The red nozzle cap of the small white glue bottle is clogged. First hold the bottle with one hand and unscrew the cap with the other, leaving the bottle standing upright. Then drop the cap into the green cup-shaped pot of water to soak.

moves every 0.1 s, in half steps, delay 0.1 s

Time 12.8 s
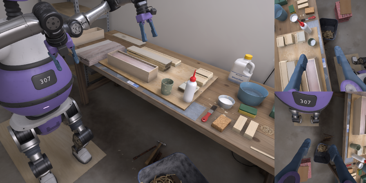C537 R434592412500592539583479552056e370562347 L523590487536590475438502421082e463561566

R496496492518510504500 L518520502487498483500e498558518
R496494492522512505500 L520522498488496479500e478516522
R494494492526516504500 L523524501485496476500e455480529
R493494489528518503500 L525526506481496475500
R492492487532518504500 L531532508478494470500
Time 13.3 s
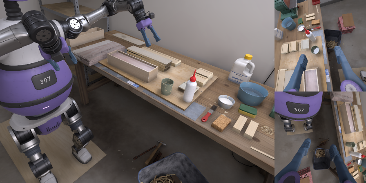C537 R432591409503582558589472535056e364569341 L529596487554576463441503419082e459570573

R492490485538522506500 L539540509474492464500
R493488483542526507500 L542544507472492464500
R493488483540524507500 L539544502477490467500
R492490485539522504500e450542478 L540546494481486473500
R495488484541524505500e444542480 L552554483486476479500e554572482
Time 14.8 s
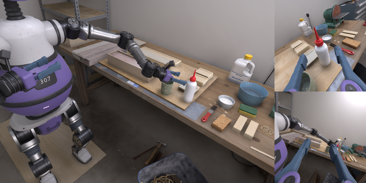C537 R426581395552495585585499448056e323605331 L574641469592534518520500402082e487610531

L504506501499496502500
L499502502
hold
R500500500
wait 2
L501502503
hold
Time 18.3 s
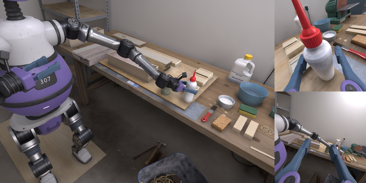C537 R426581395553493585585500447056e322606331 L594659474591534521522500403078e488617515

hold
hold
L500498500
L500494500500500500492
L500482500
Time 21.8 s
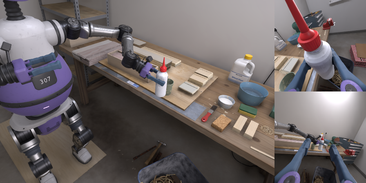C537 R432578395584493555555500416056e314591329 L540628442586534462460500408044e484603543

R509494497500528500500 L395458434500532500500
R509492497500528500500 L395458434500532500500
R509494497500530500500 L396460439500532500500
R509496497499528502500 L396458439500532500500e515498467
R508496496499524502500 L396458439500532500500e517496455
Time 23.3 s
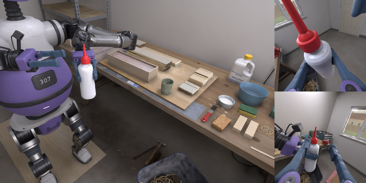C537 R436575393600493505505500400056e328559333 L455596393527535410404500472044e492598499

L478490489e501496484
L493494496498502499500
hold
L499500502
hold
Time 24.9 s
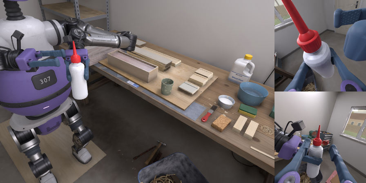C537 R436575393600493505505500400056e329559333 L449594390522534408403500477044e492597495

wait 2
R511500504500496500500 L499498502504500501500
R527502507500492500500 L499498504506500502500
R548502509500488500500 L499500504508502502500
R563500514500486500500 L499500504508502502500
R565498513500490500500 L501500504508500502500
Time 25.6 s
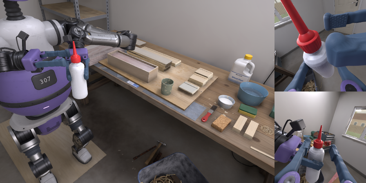C537 R443575394599493511511500401056e333560333 L449594390521538410403500478044e492596494

R560498511 L499500504506500502500
R544496508 L499498504504500501500
R527498507
R511498504
hold
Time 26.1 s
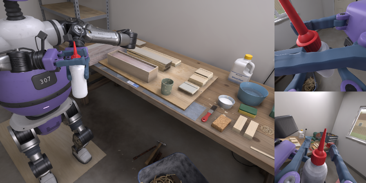C537 R457575397599493515515500401056e345561336 L449595391520542412403500478043e492594494

hold
hold
hold
hold
hold
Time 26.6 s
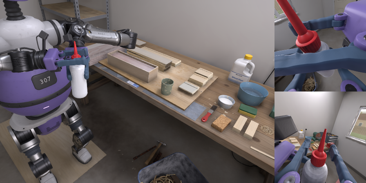C537 R457575397599493515515500401056e345561336 L449595391520542412403500478043e492594494

hold
hold
R500500500500500500460
R500500500500500500460
R500500500500500500460
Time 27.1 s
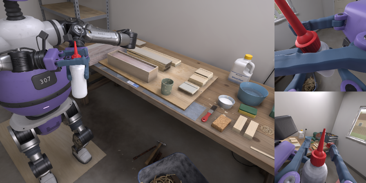C537 R457575397599493515515500401055e345561336 L449595391520542412403500478043e492594494

R500500500500500500463
hold
R499502496
R494502494
R482502492
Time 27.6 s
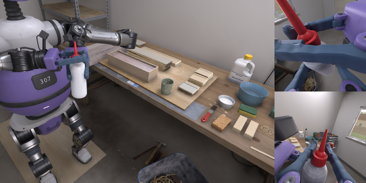C537 R457575398599493515515499401019e346560336 L449595391520542412403500478043e492594494

R475504492502494501500 L498498499500504500500
R475504494502484501500 L494498498501516498500
R477504494501478503500 L492498498501524498500
R478504495501474503500 L492498498500526500500
R480504496499472502500 L492498498500528500500
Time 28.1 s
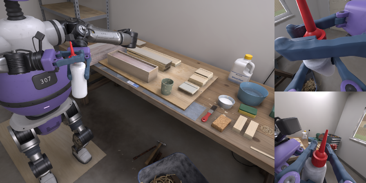C537 R455575398597492524524500403019e341564333 L449595392511542410401500488043e493595498

R481502494500470500500 L492498498500526500500
R481502494500466500500 L490498499500530500500
R480502496498458499500 L488498498500540500500e500486532
R481500494499454497500 L489498501500546500500
R480500489499454497500 L491498501500548500500
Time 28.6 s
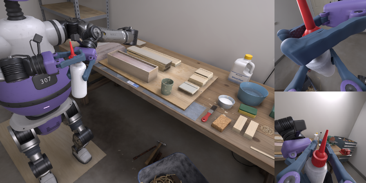C537 R454575400586494551552501414019e338581330 L447595392483542411402500518043e493594508

R481502487499454497500 L491496501500548500500
R481500487499452497500 L490496499501550498500
R483502488499452497500 L489498501501550498500
R482502490499454496500 L489500503500550500500
R483502493497454495500 L491498503500550500500
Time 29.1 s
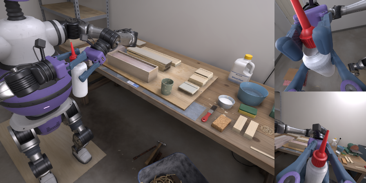C537 R452574402554493584584502446019e348603334 L446595393445542428420500560043e493598506

R483502493497454495500 L491498503500550500500
R483502493499454496500 L492498504500550500500
R483502493499452496500 L492498504500548500500e489496437
R483500493499452496500 L494498504501548498500
R483502493499454496500 L496500505501548498500
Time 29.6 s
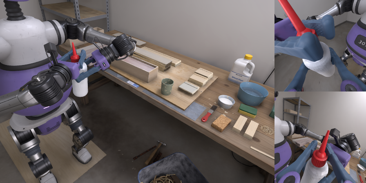C537 R449574403513493599599502487019e366603342 L444595394417541461457500590043e490602490

R485502493499458496500 L497500503500544500500
R488502492499466497500 L497498503500534500500
R490500492499478497500 L497498503501522498500
hold
R496502494500498500500 L499498497
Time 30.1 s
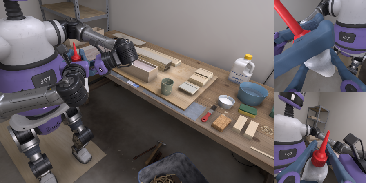C537 R447574403478493597598500522019e381598352 L444595396409541493492500600043e485600474

hold
hold
hold
hold
hold
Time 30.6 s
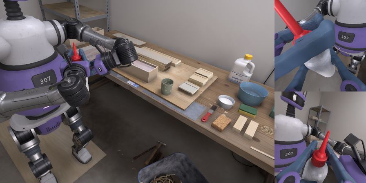C537 R447574403477493597597499523019e382597353 L444595396409542494493500600043e485600474

L497500497
hold
L498498499
hold
hold
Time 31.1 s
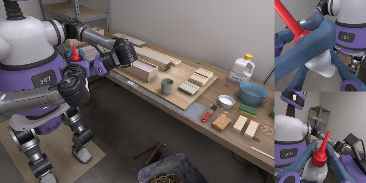C537 R447574403478493597597500523019e381598353 L444595395409542494493500600043e485600474

hold
hold
hold
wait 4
R497502497500500500531
hold
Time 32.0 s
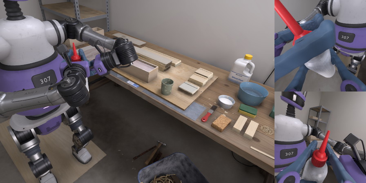C537 R447574403477493597597500523019e381598353 L444595396409542493493500600043e485600474

hold
hold
R500498500
hold
R500498500500504500500 L500498500500498500500
R503500499500516500500 L501498498500486500500
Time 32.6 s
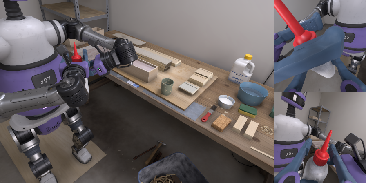C537 R447574402478493597597500523050e381598353 L444595396409542494493500600043e485600474

R507500498500530500500e454510462 L499498496500470500500e520504549
R511500497500546500500 L502500494500454500500
R512502495500558500500 L502498492500442500500
R511502493500564500500 L502498492500436500500
R509500490500566500500 L504498493500436500500
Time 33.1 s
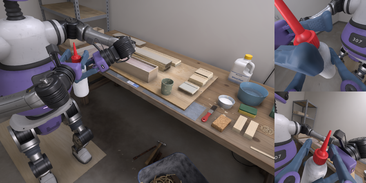C537 R449575402511493599599500489050e366602342 L444595394417542464460500592043e490602488

R509500490500566500500 L507500492500436500500e513480578
R508502490500564500500 L507500492500436500500e510462566
R506500489500562500500 L508498496498440499500e506454552
R507500492500558500500 L507496498498444499500
R506500496500552500500 L507496498500450500500
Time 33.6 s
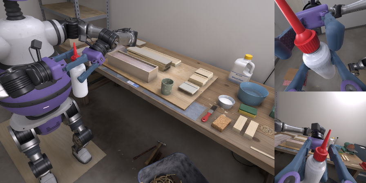C537 R451575399567494574574500433050e342600332 L445595392453543423415500552043e493595508

R504496495503546499500 L507498498499454502500
R502494492503546499500e489358509 L507498498500454500500
R505498491500552500500e509362524 L508498496502448501500
R506502487499560502500e533380536 L509496497500442500500
R504504487499554502500e543414535 L509496499498448499500
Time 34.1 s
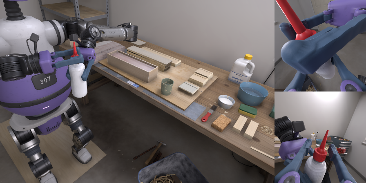C537 R452574398593492535536501407050e337568332 L447595391493543410400500507043e494589506

R501504490497540501500 L508496501497460501500
R502502494497522501500 L504498499500478500500
R503500499499508502500
hold
hold
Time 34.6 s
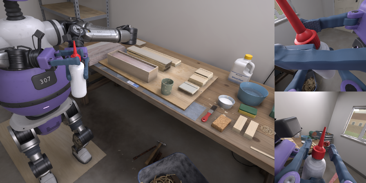C537 R453575396600493505505500400050e344554338 L448595391521542411403500478043e493589495

R499500502
hold
L501498503
R499500502
hold
hold
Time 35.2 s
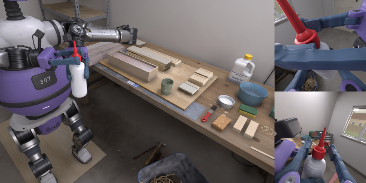C537 R453575396600493505505500400050e344554338 L448595391520542412403500478043e493589495

L500500500
hold
hold
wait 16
R500500500500500500460
R500500500500500500460
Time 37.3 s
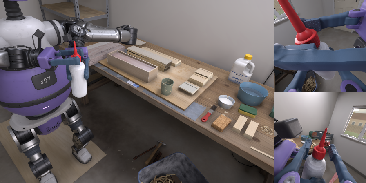C537 R453575396600493505505500400050e345554338 L449595391520542412403500478043e493589495

R500500500500500500460
hold
R499500502500500500467
hold
hold
R499500502500492500500 L499498502499506502500
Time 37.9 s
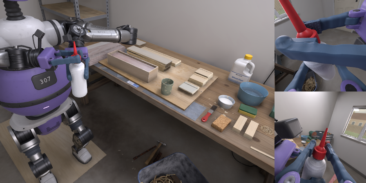C537 R453575396600493505505500400026e345554338 L449595391520542412403500478043e493589495

R503498505500482500500 L497498501500518500500
R502496507503468499500 L496500501500532500500
R499496510501454498500 L493500502500544500500
R498494512501450498500 L491498503500548500500
R496492511499450497500 L492496506500548500500
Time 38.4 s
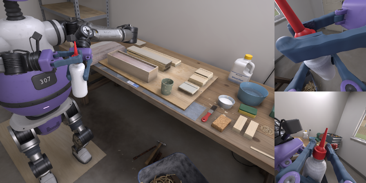C537 R453575397596493528528501404026e338563333 L448595391500542409400500500043e494590504

R497492510498452499500 L494496506500546500500
R498494506498454499500 L496496505499544502500
R496496505499454497500 L494498504500544500500
R496496505499452497500 L494498504500546500500
R494496506499450497500 L494498506500550500500
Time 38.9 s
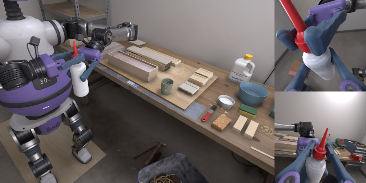C537 R452574399574494567568501426026e340597331 L446595392461543418410500543043e494590511

R493496508499448497500 L494498506500552500500
R491496508499448497500 L494498506498550499500
R489496507501448498500 L491498508498550499500e494518448
R489496507501448498500 L492498510500550500500e493506439
R487496506500448500500 L495498509500550500500e490500434
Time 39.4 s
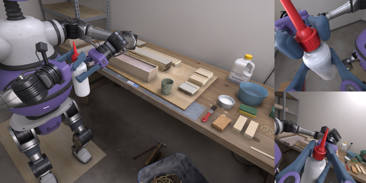C537 R450574400533493594594500467026e357606338 L445595394428542445440500580043e492599499

R488498505499448502500 L498498508500550500500
R489498503499448502500 L498498508500548500500
R489498503499452502500 L498498508501544498500
R489498503498462499500 L498496506501536498500
R491496503498474499500 L497498503501524498500
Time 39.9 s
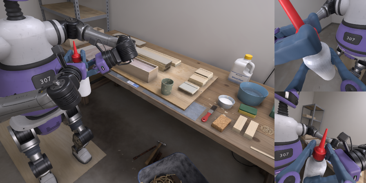C537 R448574400486493599599500514026e379600351 L444595396410541484482500598043e488598480

R492494504
R494492504499496502500
hold
L500498500500500500500
hold
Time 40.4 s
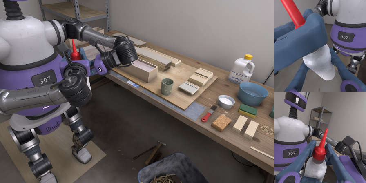C537 R447572400474493596597500526026e384596355 L444595396410542494493500600043e486597475

hold
hold
hold
hold
R500490500
R500480500 L502498501
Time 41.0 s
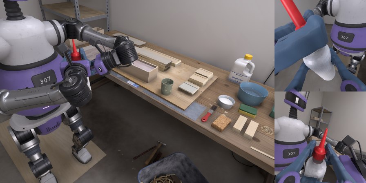C537 R447572400474493596597500526026e384596355 L444595396409542494493500600043e486597475

R499474502 L507502504498494499500
R499470502 L517504507498484499500
R499476502 L532510512500470500500e520510561
R500484500 L543514518499458502500e524514588
R500492500 L556518522497448501500e522516614
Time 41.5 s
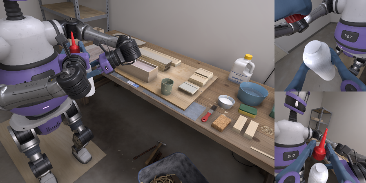C537 R447566401474493596597500526026e385593356 L449597398412542478476500597043e489599483

L565522525496440501500e514516624
L569522529496436501500e504510630
L569522529497436501500e495502627
L569520529497436501500
L570522529497438501500
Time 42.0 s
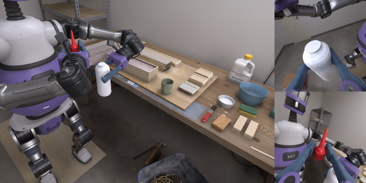C537 R447565401474493596597500526026e385592356 L467603405439540431426502567043e492602517

R501502503500502500500 L572522530498436499500
R503508505 L570522529498436499500
R504514506500504500500 L565520527497442501500
R508518509500506500500 L561518526497446501500
R510520509500508500500e490508491 L555516526498450499500
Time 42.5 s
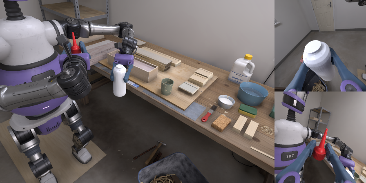C537 R448567402477493597597500524026e385594356 L486610413488538408401503514043e485597542

R511522512500508500500 L551514525498456499500
R510524514500508500500 L547512524497458501500
R514532515500510500500 L553518526497452501500e490526511
R519542521500514500500 L562520531497444501500e492542499
R522548524500516500500 L570520536497438501500
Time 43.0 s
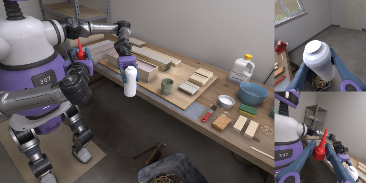C537 R452575406485493599599500515026e383598354 L501615421529536412405502469043e482597549

R523554526498518499500 L574518537496436499500
R525556527500518500500 L576520539496436499500
R525556527500518500500 L578524544498440499500
R526556530500518500500 L583528550498446499500
R526554530500518500500 L590532554500452500500
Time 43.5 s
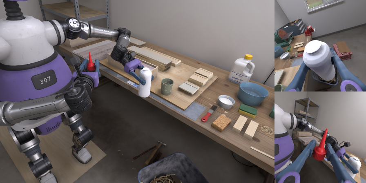C537 R459590413502493600600500498026e379608354 L522621432573534441437500423043e482608545

R524556529500520500500 L597534559500458500500e501510490
R525556527500520500500 L600536560500464500500e501504496
R525556527500518500500 L602538562500468500500e499508496
R524556529498518499500 L604540563500468500500e501512490
R524554529500518500500 L603538565500468500500e504512482
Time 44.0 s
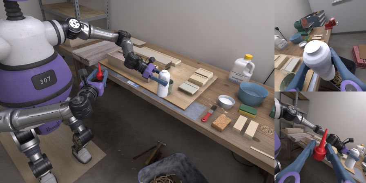C537 R466606421519493598598500481026e377618356 L550632448589534470469500405043e482612543

R525554527500518500500 L602536562502468501500
R525554527500518500500 L602536562502468501500
R523554526500518500500 L600538562500470500500
R522550524500518500500 L595540558499470502500
R519542521500516500500 L585544549499470502500e514516437
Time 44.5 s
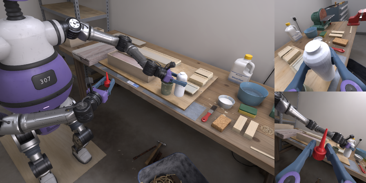C537 R473622429536493593593500464026e375628361 L578643465594534498498500400043e483617535

R515536518500512500500 L570546537499472502500
R513530513499508502500 L553550526501476504500
R510522509500506500500 L533546515501482504500
R504514506498506499500 L518536504499488504500
R501506504 L508524501499494502500
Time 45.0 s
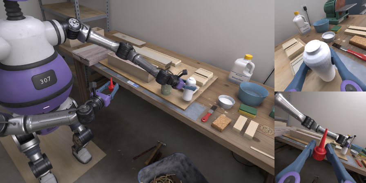C537 R477630433544493589590500455026e374634365 L594657474591537519521500402043e485622517

R499502502 L503512499
L501506498
hold
L498500499
hold
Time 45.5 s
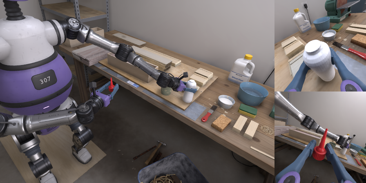C537 R477631433545493589589500455026e374634365 L595660473590537521522500403043e485623513

hold
hold
hold
R503498499
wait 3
L500500500500500500535
hold
